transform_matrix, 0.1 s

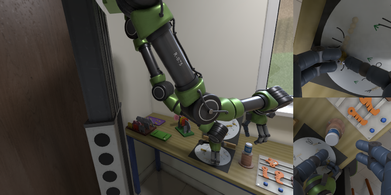R 583 -59 962, 0 0 -100, 5 -100 0, 43, tips 0 -31 146, 12 30 147, -12 30 147. L 435 10 786, 0 -1 -100, 43 90 -1, 7, tips 0 12 129, 12 -10 130, -12 -14 131. Base. Camera 61 -604 1381, 3 96 -27, 99 -6 -9
right matrix: 0.999 0.053 -0.001 0.583 0.053 -0.999 0.000 -0.059 -0.001 0.000 -1.000 0.962; gripper: 0.043; thumb: 0.000 -0.031 0.146; index: 0.012 0.030 0.147; middle: -0.012 0.030 0.147
left matrix: -0.905 0.426 -0.001 0.435 0.426 0.905 -0.009 0.010 -0.002 -0.008 -1.000 0.786; gripper: 0.007; thumb: 0.000 0.012 0.129; index: 0.012 -0.010 0.130; middle: -0.012 -0.014 0.131
base: 0.000 0.000 0.000

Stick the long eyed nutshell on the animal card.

right matrix: 0.999 0.053 -0.001 0.582 0.053 -0.999 -0.001 -0.059 -0.001 0.001 -1.000 0.962; gripper: 0.044; middle: -0.012 0.030 0.146
left matrix: -0.905 0.426 -0.002 0.434 0.426 0.905 -0.013 0.011 -0.004 -0.012 -1.000 0.793; gripper: 0.015; thumb: 0.000 0.016 0.130; index: 0.012 -0.016 0.131; middle: -0.012 -0.017 0.131
